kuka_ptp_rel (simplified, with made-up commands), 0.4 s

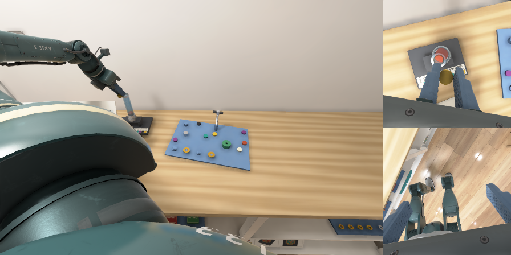R joints 136 46 -106 109 -55 97 -119, 372 -188 396, 0 0 -100, 0 -100 0, 110. L joints 45 120 -71 88 -57 44 -21, 283 701 218, 45 13 -88, 29 -96 1, 20. Torso joints 400. Base. Head 46 42. Camera 87 60 554, 52 54 -67, 72 -69 0

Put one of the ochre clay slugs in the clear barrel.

R: PTP_REL {A1 0.06, A2 0.11, A3 0.02, A4 0.12, A5 0.02, A6 0.02, A7 0.03}
L: PTP_REL {A1 -1.84, A2 -5.47, A3 3.76, A4 -7.14, A5 -0.99, A6 2.58, A7 -0.54}
L: GRIP(10.6)
